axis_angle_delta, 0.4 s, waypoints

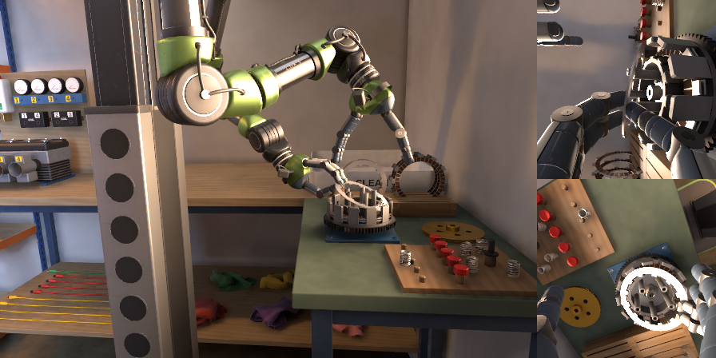R 403 -52 1043, 0 -11 -99, -94 34 -4, 126, tips 0 -75 146, 12 74 147, -12 74 147. L 341 55 963, 87 -46 -17, -15 7 -99, 0, tips 0 6 144, 12 -7 146, -12 -7 146. Base. Camera 296 -873 1167, -13 97 -20, 99 12 -3

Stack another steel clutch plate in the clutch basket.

right position: 0.0 0.0 0.0; rotation: 0.42 -0.91 0.03 0.1; thumb: 0.0 0.0 0.0; index: 0.0 0.0 0.0; middle: 0.0 0.0 0.0
left position: -0.9 0.5 -0.2; rotation: 0.48 0.88 0.02 14.5; gripper: 0.1; thumb: 0.0 0.4 0.0; index: 0.0 -0.3 0.0; middle: 0.0 -0.3 0.0
